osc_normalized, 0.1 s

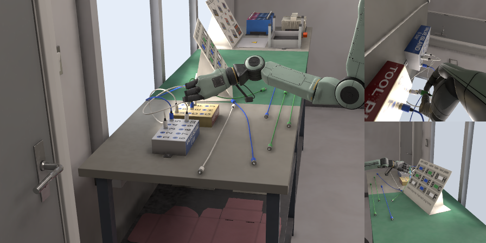R 690 -88 95, 85 -32 -42, 39 92 9, 0, tips 20 42 128, 25 67 131, 8 54 75, -14 52 67. Base. Camera 274 1637 673, 23 -91 -35, -97 -23 -4

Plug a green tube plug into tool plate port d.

[0.000, 0.000, -0.018, -0.008, -0.006, 0.000, 1.00, 0.000, 0.000, 0.000, 0.000, 0.000, 0.000, 0.000, 0.000, 0.000, 0.000, 0.000, 0.000, 0.000, 0.000, 0.000]
